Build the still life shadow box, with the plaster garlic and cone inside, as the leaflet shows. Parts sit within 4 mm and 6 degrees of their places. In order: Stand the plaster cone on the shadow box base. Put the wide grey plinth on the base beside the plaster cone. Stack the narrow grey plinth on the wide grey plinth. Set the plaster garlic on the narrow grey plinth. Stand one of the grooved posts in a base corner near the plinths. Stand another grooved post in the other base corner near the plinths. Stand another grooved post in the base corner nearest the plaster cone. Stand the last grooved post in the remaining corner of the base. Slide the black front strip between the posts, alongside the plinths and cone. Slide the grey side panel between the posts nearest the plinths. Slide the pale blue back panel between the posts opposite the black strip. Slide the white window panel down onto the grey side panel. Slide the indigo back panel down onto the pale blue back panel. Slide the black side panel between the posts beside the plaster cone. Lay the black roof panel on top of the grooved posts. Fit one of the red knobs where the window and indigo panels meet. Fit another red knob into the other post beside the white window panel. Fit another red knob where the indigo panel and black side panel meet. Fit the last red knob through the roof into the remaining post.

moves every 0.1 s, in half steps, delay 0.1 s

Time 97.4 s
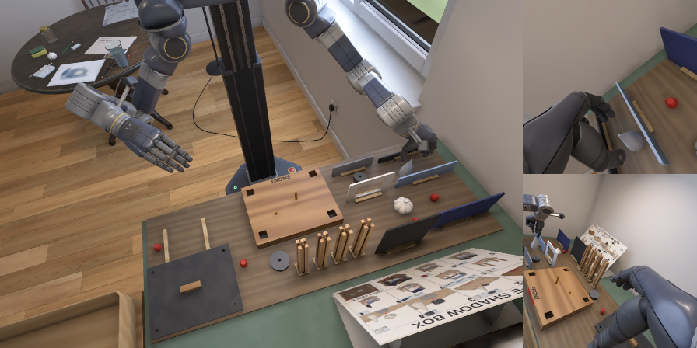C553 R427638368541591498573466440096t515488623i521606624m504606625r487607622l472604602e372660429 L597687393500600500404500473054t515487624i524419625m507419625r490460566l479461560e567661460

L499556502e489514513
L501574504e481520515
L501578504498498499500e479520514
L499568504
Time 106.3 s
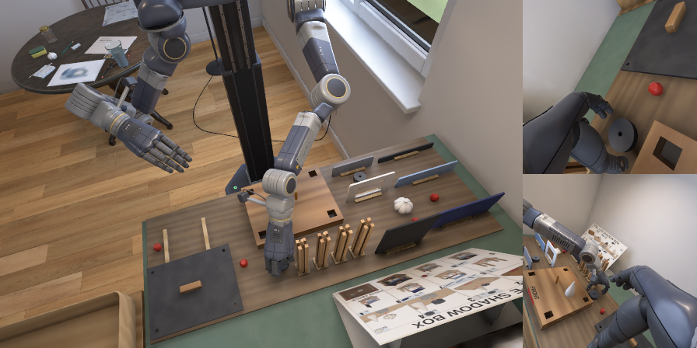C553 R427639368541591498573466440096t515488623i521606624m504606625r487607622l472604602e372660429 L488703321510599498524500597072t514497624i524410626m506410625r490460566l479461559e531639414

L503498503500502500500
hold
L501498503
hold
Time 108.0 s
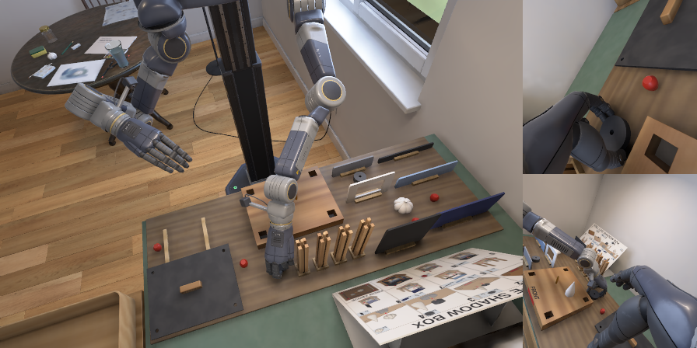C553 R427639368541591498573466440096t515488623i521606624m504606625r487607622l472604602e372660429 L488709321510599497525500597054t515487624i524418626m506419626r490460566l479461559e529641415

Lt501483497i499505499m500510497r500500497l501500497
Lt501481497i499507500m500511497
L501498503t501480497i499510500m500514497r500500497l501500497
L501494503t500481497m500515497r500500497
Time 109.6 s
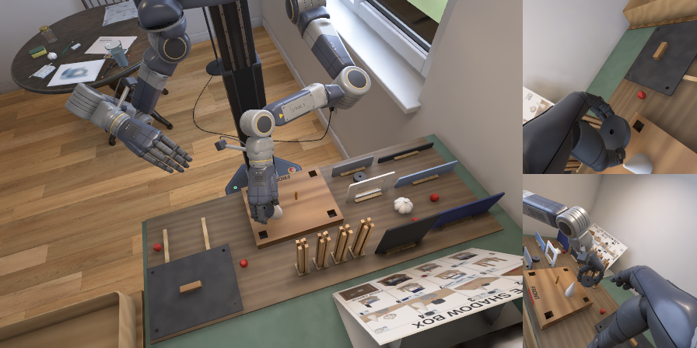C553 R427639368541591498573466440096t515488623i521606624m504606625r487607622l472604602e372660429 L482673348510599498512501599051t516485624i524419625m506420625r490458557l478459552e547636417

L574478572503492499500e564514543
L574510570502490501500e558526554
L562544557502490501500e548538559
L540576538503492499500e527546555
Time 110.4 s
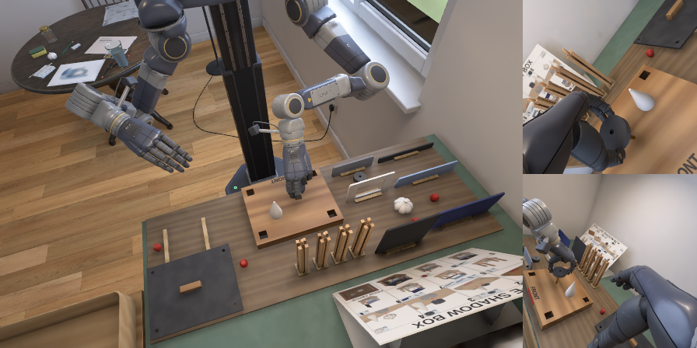C553 R427638368541591498573466440096t515488623i521606624m504606625r487607622l472604602e372660429 L504685369511599500499500600051t516485624i524419625m506420625r490458556l478458551e564648437

L501502503
hold
hold
L501500503499500502500
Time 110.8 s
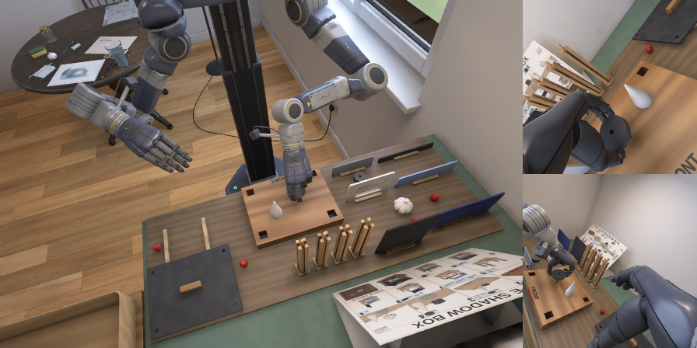C553 R427638368541591498573466440096t515488623i521606624m504606625r487607622l472604602e372660429 L504688369511599500499500600051t516485624i524419625m506420625r490458556l478458551e564649437

L501502503498500506500
L503504503498500506500
L503508503
L501510503
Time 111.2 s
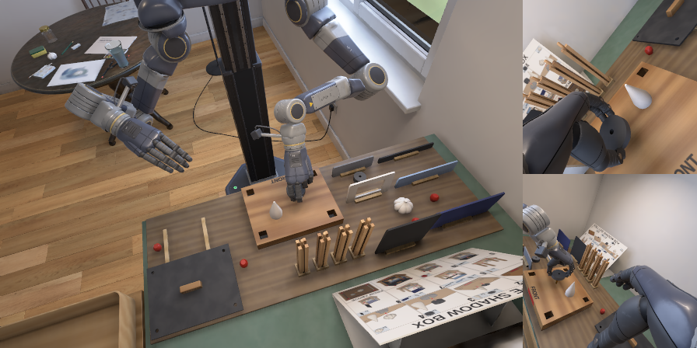C553 R427638368541591498573466440096t515488623i521606624m504606625r487607622l472604602e372660429 L504688369508600499499501600051t516485624i524419625m506420625r490458556l478458551e565650439

L499510502
L501510503
L501510503
L501510503
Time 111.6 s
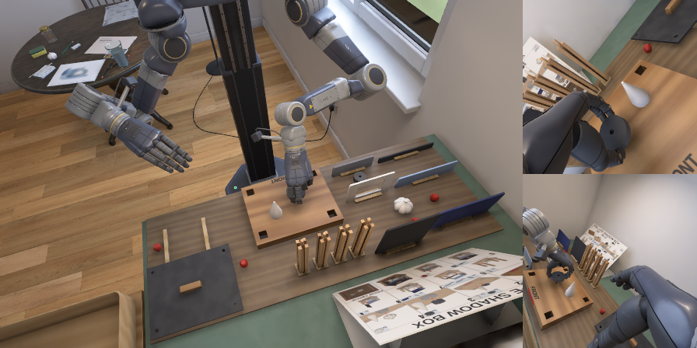C553 R427639368541591498573466440096t515488623i521606624m504606625r487607622l472604602e372660429 L504691369508600499499501600051t515485624i524419625m506420625r490458556l478458551e564651440

L501508503
L501508503
L499510502
L501510503
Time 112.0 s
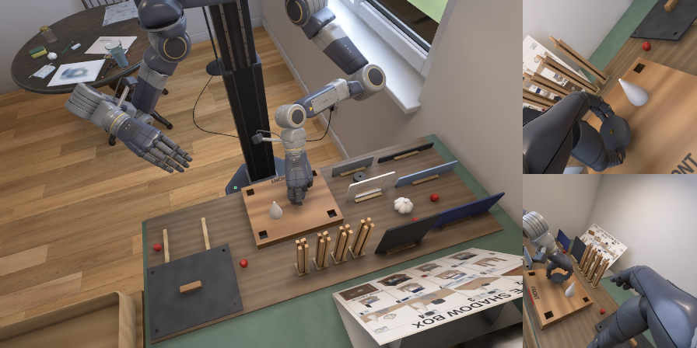C553 R427638368541591498573466440096t515488623i521606624m504606625r487607622l472604602e372660429 L504693369508600499499501600051t515485624i524419625m506420625r490458556l478458551e564652441

L501510503
L501510503
L501510503
L501510503
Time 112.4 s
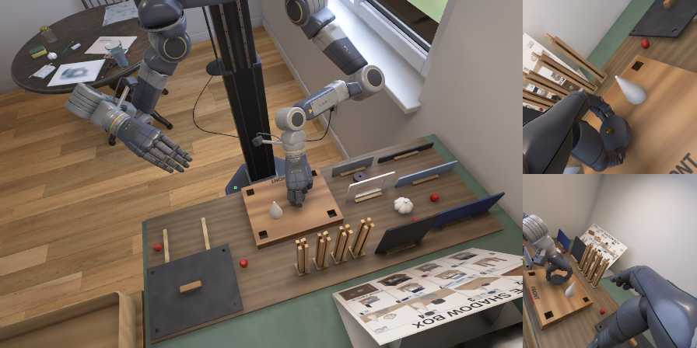C553 R427639368541591498573466440096t515488623i521606624m504606625r487607622l472604602e372660429 L504696369508600499499501600051t515485624i524419625m506420625r490458556l478458551e564653442

L501510503
L501508503
L502508501
L500510500
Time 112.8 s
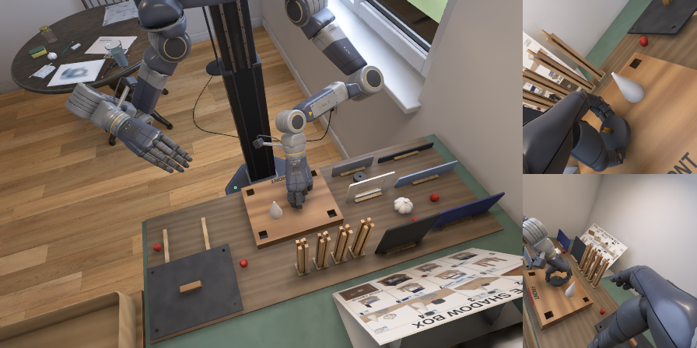C553 R427638368541591498573466440096t515488623i521606624m504606625r487607622l472604602e372660429 L504698369508600500499501600051t515485624i524419625m506420625r490458556l478458551e563654442

L499510502e501498498
L501506503
L501502503
hold
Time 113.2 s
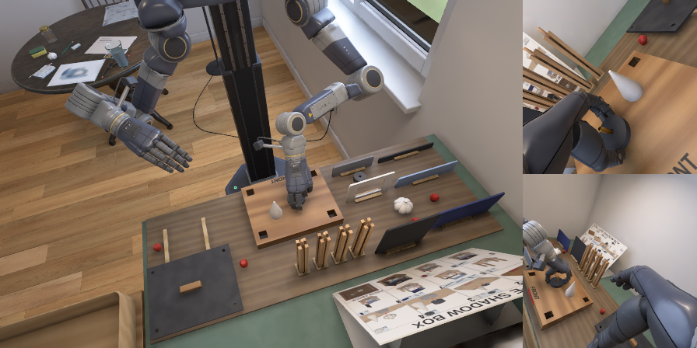C553 R427638368541591498573466440096t515488623i521606624m504606625r487607622l472604602e372660429 L504700369508600499499501600051t515486624i524419625m506420625r490458556l478458551e563654442

hold
Lt500489499i500504500m500507499
L501500503t500499500i500500501m500501500
L501498503t500502500i500498500m500499500
L501494503t500503500i500497500m500497500
L501474503500504500500t500503500i500496500m500496500
L503450503500508500500t500508500i500493500m500492500r500501502l500501501
L516438509502520501500t500508500i500493500m500492500r500503503l500500503
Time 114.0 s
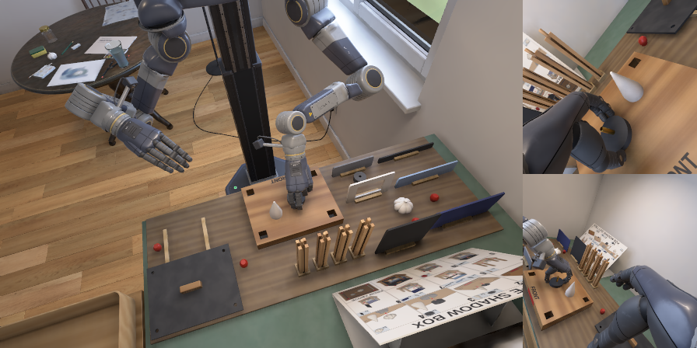C553 R427639368541591498573466440096t515488623i521606624m504606625r487607622l472604602e372660429 L504697369508600499500501600057t515489624i524416626m506417626r490458556l478458551e564654442

L529436513501530503500r500501506l500501504e548462515
L545444518501534503500r500501504l501502506
L558456523501536503500r500500503
L566468525501536503500r500500502l500501502
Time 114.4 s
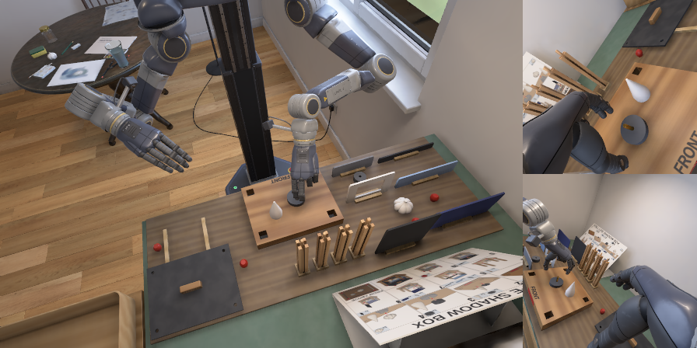C553 R427639368541591498573466440096t515488623i521606624m504606625r487607622l472604602e372660429 L509684371507600499520500598072t515497624i524410626m506409626r490460561l478459555e573647445

L567478527501536503500r500500502l500500502
L569484528501536503500r500500502e543470562
L571490529501536503500r500500502
L573496529504536501500r500500502
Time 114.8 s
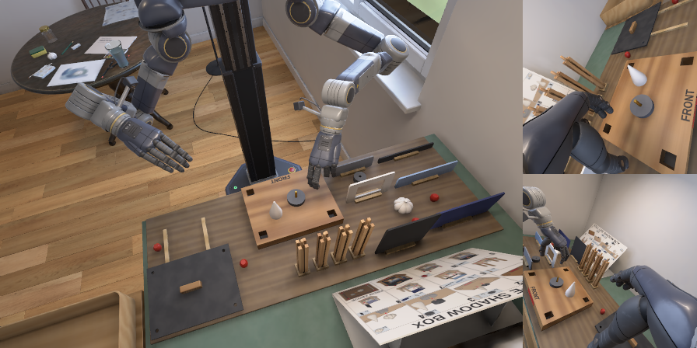C553 R427638368541591498573466440096t515488623i521606624m504606625r487607622l472604602e372660429 L524679376505600498546500589073t515497624i524409626m506409626r490460564l478461559e584641459

L571498529504536501500
L571502529501536503500
L569510528501536503500
L565520527501536503500
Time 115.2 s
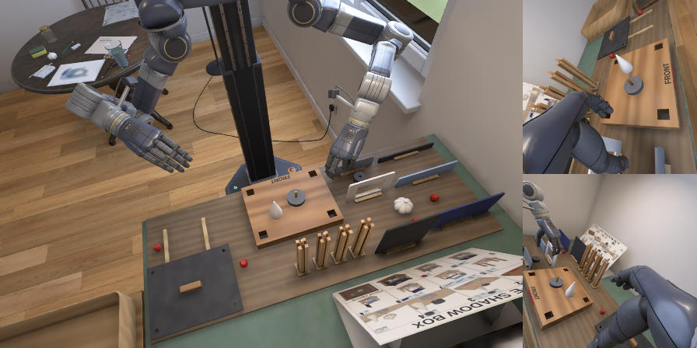C553 R427638368541591498573466440096t515488623i521606624m504606625r487607622l472604602e372660429 L540679382503600498568499574073t515497624i524409626m506409626r490460565l478460559e588638471

L562530524502538501500e500502513
L554544521502538501500e498502499
L546554519502536501500
L531562514502534501500
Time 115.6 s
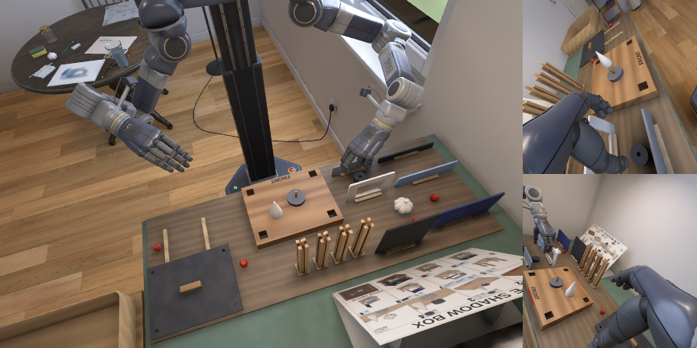C553 R427638368541591498573466440096t515488623i521606624m504606625r487607622l472604602e372660429 L553686387501600499585500552073t515497624i524409626m506409626r490460566l478460559e588639475

L520562510502532501500
L509554505502526501500
L503542503500518500500
L501524503500510500500
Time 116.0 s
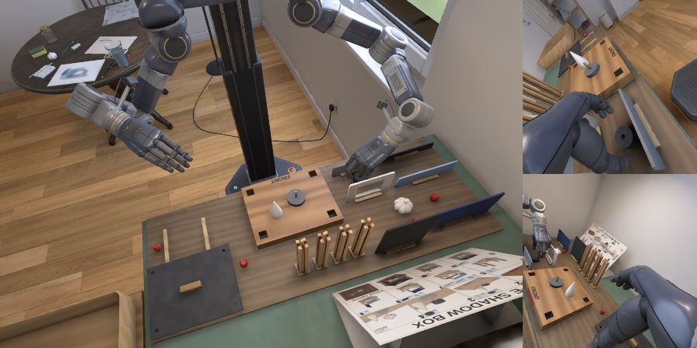C553 R427638368541591498573466440096t515488623i521606624m504606625r487607622l472604602e372660429 L558699389500600500595500531073t515497624i524409626m506409626r490460566l478460559e585643470

hold
L499498502
hold
L499500502t500496500i500502500m500504500
L499514502t500495500i500509500m500505500e501498496
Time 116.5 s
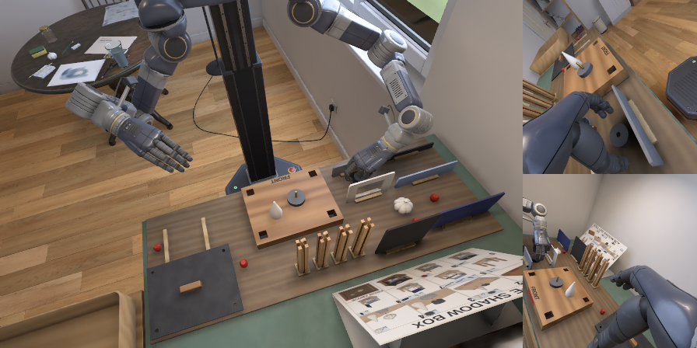C553 R427638368541591498573466440096t515488623i521606624m504606625r487607622l472604602e372660429 L558702389499600500596501527073t515497624i524409626m506409626r490460566l478460559e584644469

L497526501501500498500t500495500
L499528502t500495500i500503500m500505500
L499524502t500495500i500502500m500505500
L497514501t500498500m500501499
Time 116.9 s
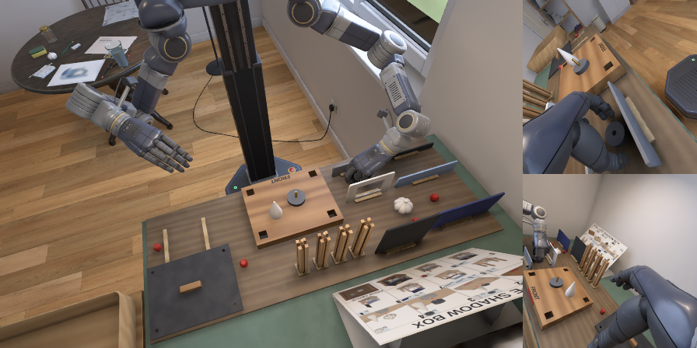C553 R427638368541591498573466440096t515488623i521606624m504606625r487607622l472604602e372660429 L558706389500600500596500527061t515492624i524417626m506414626r490460566l478460559e584644468

Lt500492500i500506499m500503499r500499499l501500499
Lt500498500i500501500r500500501l501500500
Lt500490499i499504499m500507499r500500499l501500499
Lt500498500i500504500m500503501r500500501l500501501
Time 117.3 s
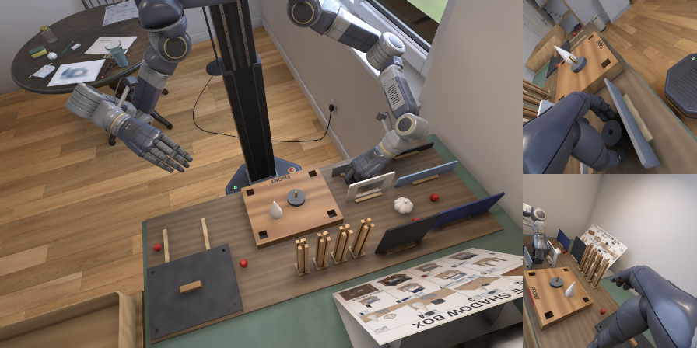C553 R427638368541591498573466440096t515488623i521606624m504606625r487607622l472604602e372660429 L558708389500600500596500527051t515485624i524421625m506418625r490460565l479460559e583645468

Lt500490500i500512500m500510501
Lt500490501i500511501m500511501l500500501
Lt500497500i500504500m500505500
Lt500496499m500500499r500500499l500500499
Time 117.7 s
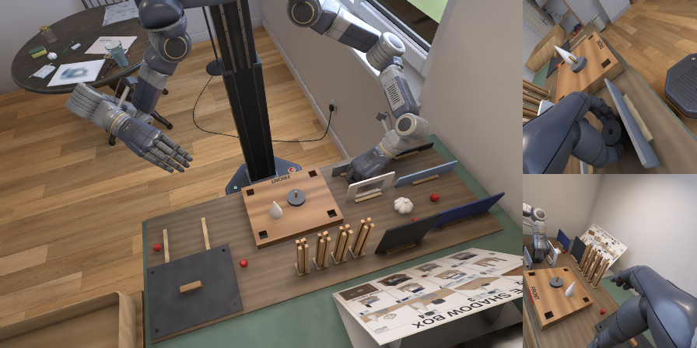C553 R427638368541591498573466440096t515488623i521606624m504606625r487607622l472604602e372660429 L558708389500600500596500527035t515478625i524429626m506428626r490460566l479461559e583645468

L501500503t501488497i499504498m500502498r500500497l500500497
Lt501487497i499505498m500504498l501500497
L499496502t501486497i499509498m500507498r500500497
L499488502498498499500t501488497r500500497l501499498
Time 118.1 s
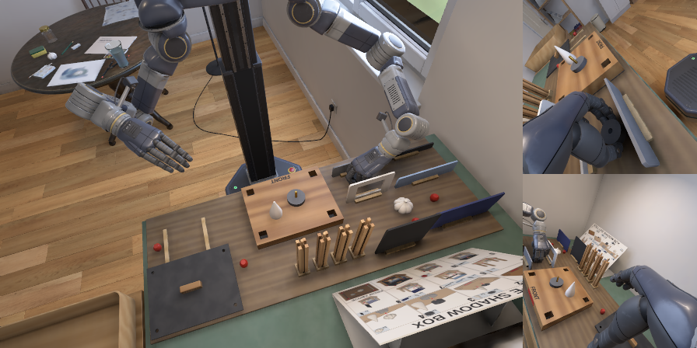C553 R427638368541591498573466440096t515488623i521606624m504606625r487607622l472604602e372660429 L558708389500600500596500527034t515476624i524428625m506428625r490460564l479461557e583645468

L497466501498494499500l500500498
L496444501500488500500r500500497l500500498
L488426498500478500500r500500497l500500498e516476516
L477418493500470500500e517474518
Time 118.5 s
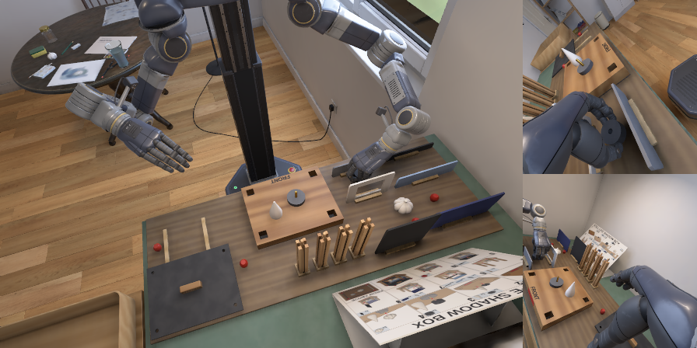C553 R427638368541591498573466440096t515488623i521606624m504606625r487607622l472604602e372660429 L558702389501600500595499531033t515477624i524429625m506429625r490460561l479461555e585644470

L462420488500466500500t501487498m500505499r500499497l500499498e513476511
L445428481500464500500e511480499
L432438476500464500500e507482485
L422450473499464502500t501486497r499499499l500499499e505482472
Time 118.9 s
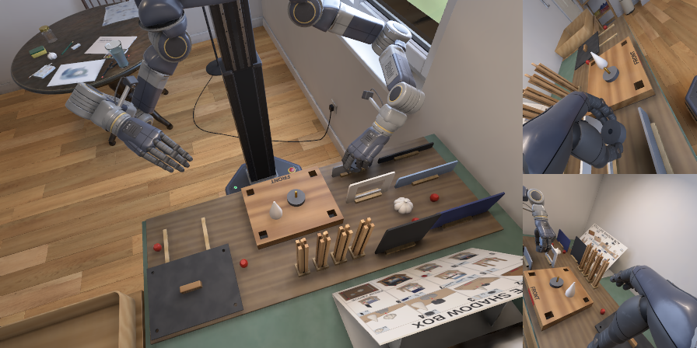C553 R427638368541591498573466440096t515488623i521606624m504606625r487607622l472604602e372660429 L550685386501600500584499554033t515477624i524429625m506429625r490459557l479460552e588638473

L417464470499464502500
L414474468499464502500
L411480470500464500500r500498499l500499499
L411488470500462500500t502486496m500506498
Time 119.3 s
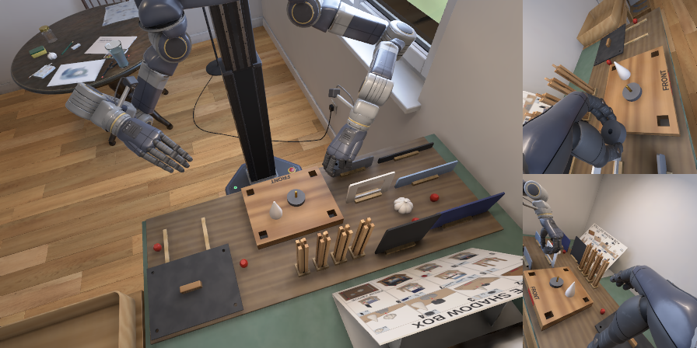C553 R427638368541591498573466440096t515488623i521606624m504606625r487607622l472604602e372660429 L532676379500600500567500574033t515477624i524429625m506429625r490459557l478459552e588635464

L410498467497462501500
L411508470499464502500t502484496i499509498m500507498e460508422
L424528474499464502500t502482496i499510498m500508498e454518433
L440546479498466499500t502484496i499509498m500507498e452532451
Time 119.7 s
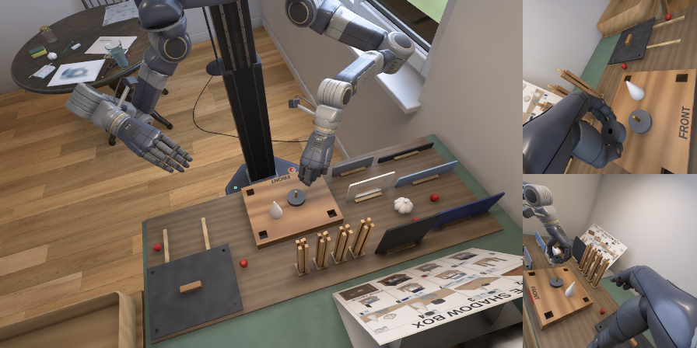C553 R427638368541591498573466440096t515488623i521606624m504606625r487607622l472604602e372660429 L512676372500600500544500590033t515477624i524429625m506429625r490457556l478458551e582635448

L463550490498474499500t502482496i498510498m500508498e462536475
L486546498500484500500t502481495e478528495
L499526502499492502500t502484496i499509498m500507498e491516501
Lt501487497i499508498m500505498
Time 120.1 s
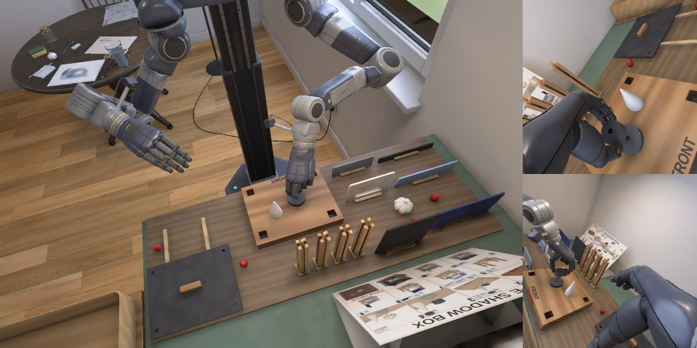C553 R427639368541591498573466440096t515488623i521606624m504606625r487607622l472604602e372660430 L503686368500600500526500597033t516476624i524429625m506429625r490457556l478458551e574641441

L501500503
hold
L501500503
L503502503
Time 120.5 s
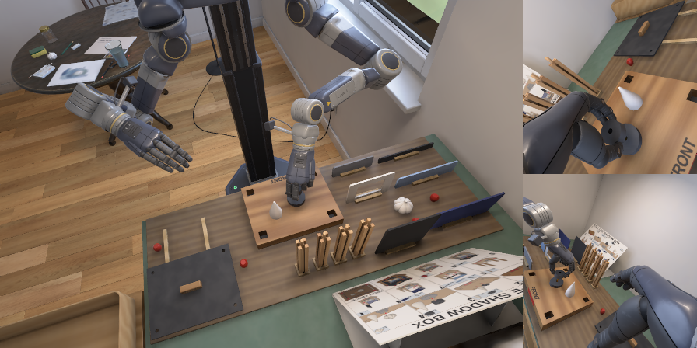C553 R427638368541591498573466440096t515488623i521606624m504606625r487607622l472604602e372660429 L503687368500600500525500597033t516477624i524429625m506429625r490457556l478458551e573642442

L503504503
L503506503
L501510503
L501510503
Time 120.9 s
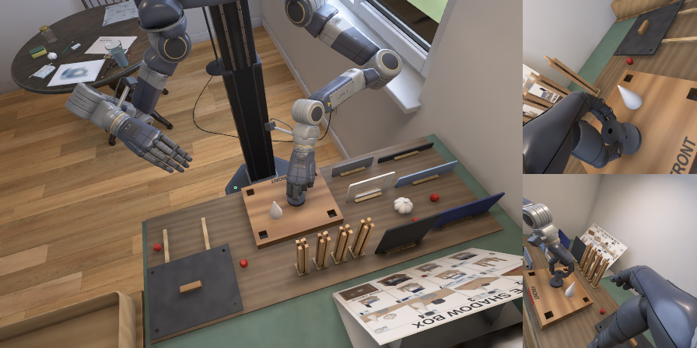C553 R427638368541591498573466440096t515488623i521606624m504606625r487607622l472604602e372660429 L504688369500600500525500597033t516477624i524429625m506429625r490457556l478458551e574643442

L501510503
L501510503i499508499m500505499
L501510503
L501510503
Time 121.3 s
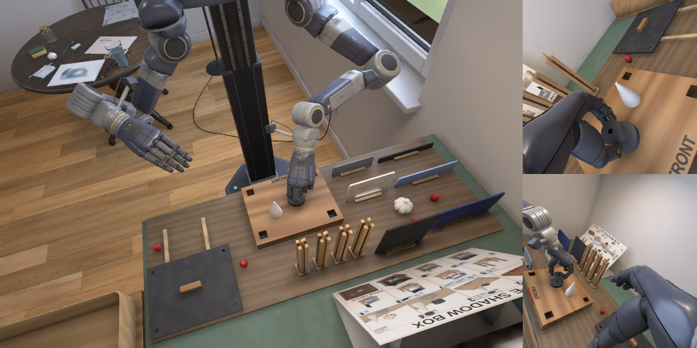C553 R427638368541591498573466440096t515488623i521606624m504606625r487607622l472604602e372660429 L504691369500600500525500597033t516477624i524429625m506429625r490457556l478458551e573644443

L501510503
L501510503
L501510503
L501510503
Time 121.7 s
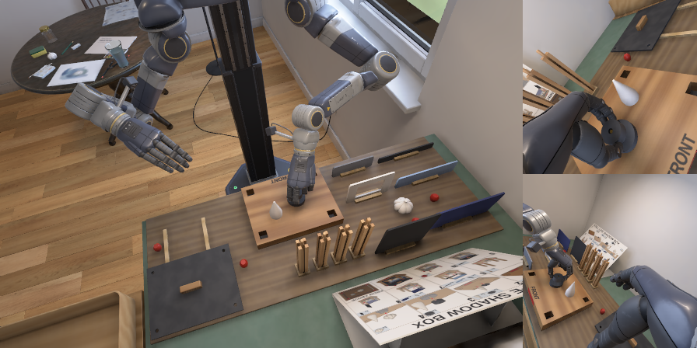C553 R427638368541591498573466440096t515488623i521606624m504606625r487607622l472604602e372660429 L504693369500600500525500597033t516477624i524429626m506429625r490457556l478458551e573645444

L501510503
L499510502
L499508502
L501504503
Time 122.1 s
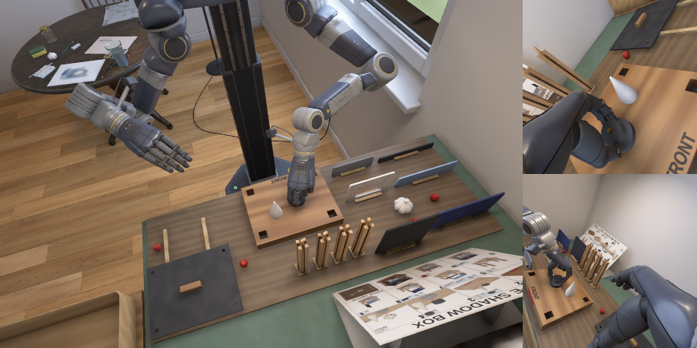C553 R427638368541591498573466440096t515488623i521606624m504606625r487607622l472604602e372660429 L504696369500600500525500597033t516477624i524429626m506429625r490457556l478458551e572647444

L501502503
Lt501485497i499509498m500506499
Lt501483496i499510498m500507498
Lt501486497i499508498m500506498
L501500503t500495499i499502499m500502499
Lt500501500i500499500m500499500
L501498503t500502500i500498500m500497500
L501494503t500503500i500497500m500496500
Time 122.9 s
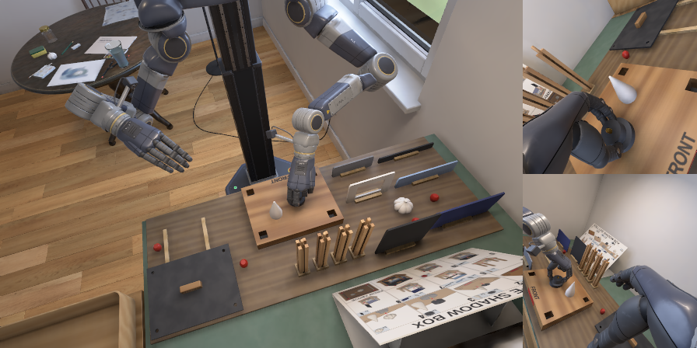C553 R427639368541591498573466440096t515488623i521606624m504606625r487607622l472604602e372660429 L504696369500600500525500597035t515478624i524428625m506428625r490457556l478458551e572647444

L501470503t500504500i500496500m500496500e506482489
L504444501t500512500i500488500m500489500r500502504l501502503e511468485
L523428499500504500500t500514500i500486500m500487500r500501503l501503505
L549424499500508500500t500512500r500502507l500501503
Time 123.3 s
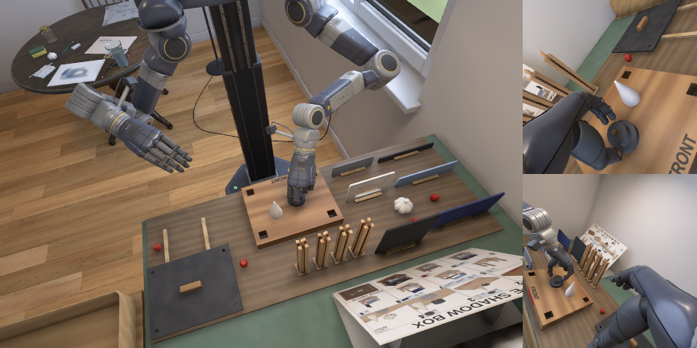C553 R427638368541591498573466440096t515488623i521606624m504606625r487607622l472604602e372660429 L504690369500600500525500597045t515483624i524423625m506422625r490457556l478458551e574643443

L575440494500508500500r500500504l500501505
L593462492500508500500r500500504
L602482490500508500500r500500502l501501504e535476547
L604492491500508500500r500500502e530480545
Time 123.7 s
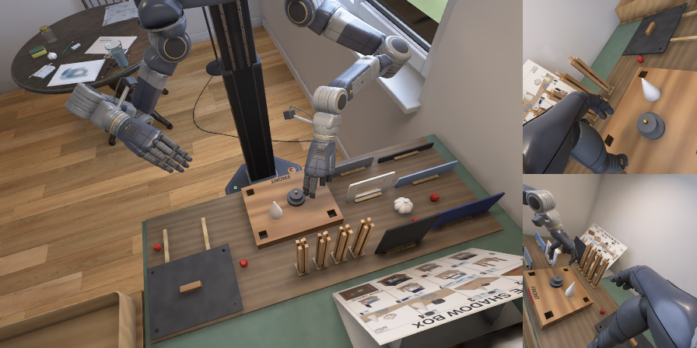C553 R427638368541591498573466440096t515488623i521606624m504606625r487607622l472604602e372660429 L519677367500600500531500595068t515495624i524412625m506412625r490459563l478461557e582636449

L606500492500508500500e522490543
L604504491500508500500r500500501l500500501e516496536
L604504491500508500500r500501501e511496526
L604504491500508500500e507498519
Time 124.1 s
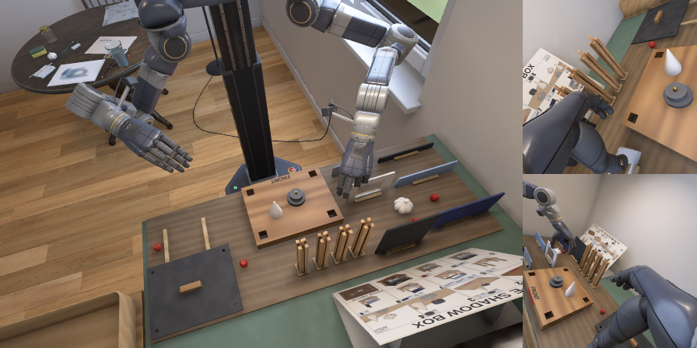C553 R427638368541591498573466440096t515488623i521606624m504606625r487607622l472604602e372660430 L542677365500600500536500593068t515495624i524412625m506412625r490459565l479461559e587633458

L604508491500508500500r500501501e505500512
L601512492500508500500e501502503
L601518492500508500500e497504495
L597528493501508498500e492506485
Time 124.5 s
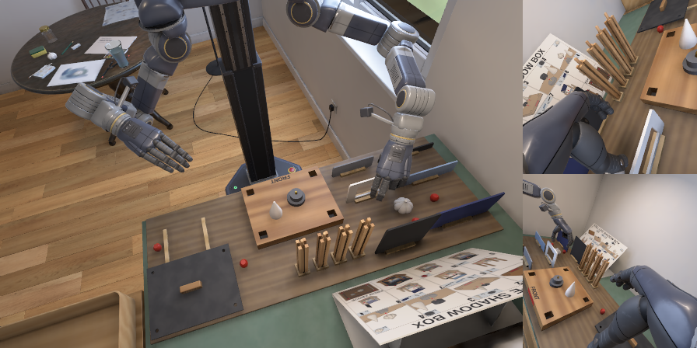C553 R427639368541591498573466440096t515488623i521606624m504606625r487607622l472604602e372660429 L565679362499600500542500591068t515495624i524412625m506412625r490460566l478461560e588633461

L582546492499508497500e488512479
L565560493498508499500e485516474
L540560498500506500500
L516548501501504498500
